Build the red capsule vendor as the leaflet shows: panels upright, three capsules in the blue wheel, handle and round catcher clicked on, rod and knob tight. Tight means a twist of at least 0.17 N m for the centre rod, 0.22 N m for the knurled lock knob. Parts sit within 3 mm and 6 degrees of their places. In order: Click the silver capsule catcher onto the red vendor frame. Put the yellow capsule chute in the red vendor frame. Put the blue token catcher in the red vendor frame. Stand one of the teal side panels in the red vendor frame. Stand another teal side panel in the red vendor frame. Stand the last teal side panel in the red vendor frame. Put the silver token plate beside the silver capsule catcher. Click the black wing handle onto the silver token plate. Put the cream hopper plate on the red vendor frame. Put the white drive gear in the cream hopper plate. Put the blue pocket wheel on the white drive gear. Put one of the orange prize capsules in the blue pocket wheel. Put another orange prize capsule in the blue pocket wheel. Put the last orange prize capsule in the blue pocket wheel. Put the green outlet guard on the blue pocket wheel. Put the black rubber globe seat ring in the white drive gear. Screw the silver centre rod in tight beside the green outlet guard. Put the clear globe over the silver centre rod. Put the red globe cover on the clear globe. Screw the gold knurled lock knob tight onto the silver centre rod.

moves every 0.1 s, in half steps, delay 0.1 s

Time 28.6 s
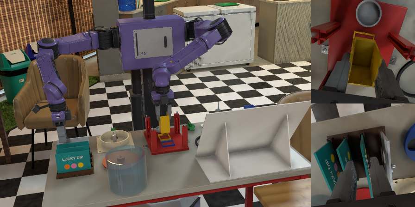C521 R397659579501600496481505598026e372579658 L501662627500600501598500519041e570568657

hold
hold
hold
hold
L500510500
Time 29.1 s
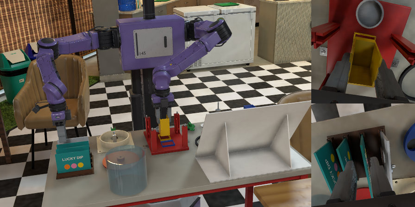C521 R397658579501600495481505598026e372579658 L501664627500600500598500519041e569570656

L499518502
L499524502498500499500
L500524500
L500522500
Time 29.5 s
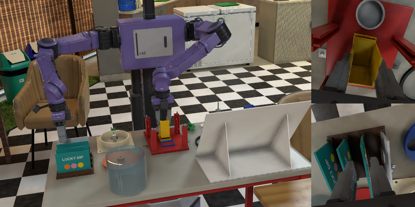C521 R397658579501600496481505598026e372579658 L501667627500600500598500519041e569571656

L500520500
hold
hold
hold
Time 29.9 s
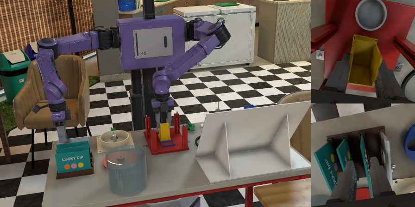C521 R397658579501600496481505598026e372579658 L501670627500600500598500519041e568572656

L500502500499500502515
hold
hold
L500500500500500500500
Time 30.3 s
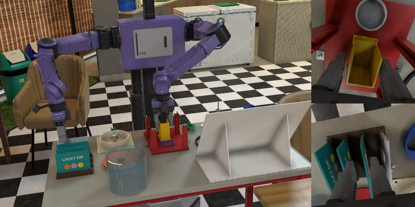C521 R397658579501600495481505598026e372579658 L501670627500600500598500519056e568573656

L500496500
L502480501
L504458501e513478506
L517426507e533454515
L536400514500500500516e549440524
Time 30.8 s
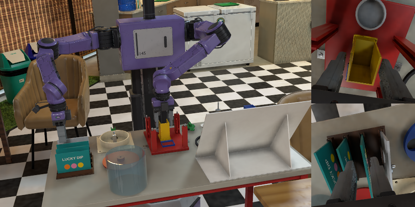C521 R397659579501600496481505598026e372580658 L501667627500600500598500519056e570570657

L563394526e574430539
L589402537e597432556
L612422546e606448567
L625440551e613462579
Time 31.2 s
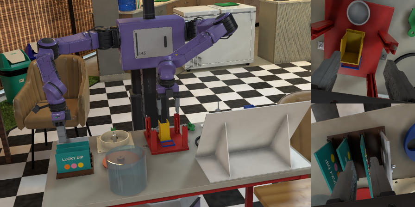C521 R397659579501600496481505598026e372579658 L509653630499600499598501519072e579561661

L633458553e618476591
L636472556e617486603
L638482557e612502612
L639492559e606516621
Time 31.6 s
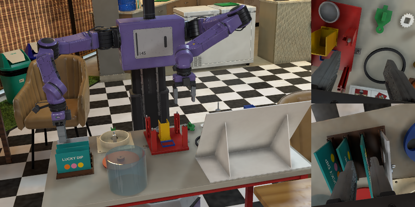C521 R397658579501600496481505598026e372579658 L529644637499600499598501519072e597556675

L642498558e599530631
L642504558e590542641
L640510557e577554648
L639516559e564568657
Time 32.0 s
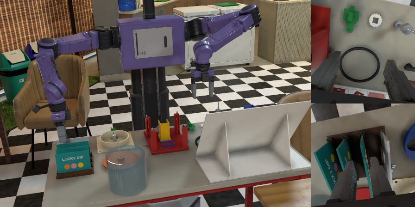C521 R397658579501600496481505598026e372579658 L551643646499600499598501519072e614560696

L637522559e547580658
L637526561
L635530558
L635536558
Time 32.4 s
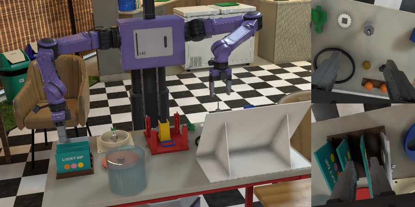C521 R397659579501600496481505598026e372580658 L573646655499600499598501519072e623571721

L636542556
L633548558
L630556555
L619564552
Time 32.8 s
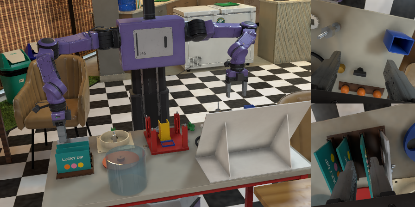C521 R397658579501600496481505598026e372580658 L594651664499600499598502519072e621587743

L591568540
L558564529
L531546515
hold
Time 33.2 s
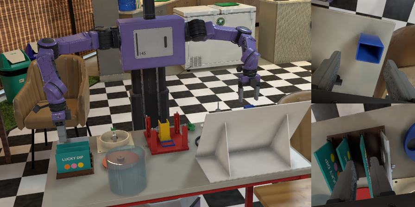C521 R397658579501600495481505598026e372580658 L609661670499600499598501519072e616594753

hold
hold
hold
L500512500501502498500
